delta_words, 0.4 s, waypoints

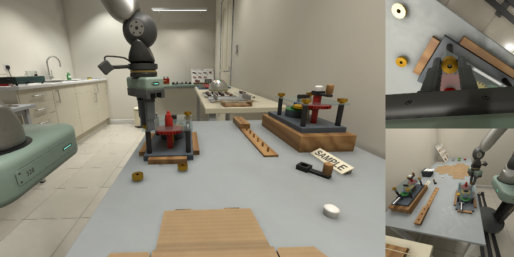R -120 133 506, 0 100 0, -63 0 78, 23. Base. Camera 1029, 0 28 96, 100 1 0

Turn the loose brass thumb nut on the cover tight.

R right 0 cw 2 open 10
